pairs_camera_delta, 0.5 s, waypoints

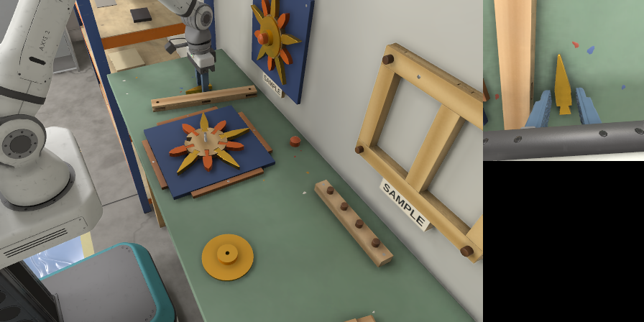R -124 -241 1129, 0 72 70, -44 -63 64, 35. Camera 639, 0 -71 -70

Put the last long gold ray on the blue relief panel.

position x=+0 y=+0 z=+1 grip=-35
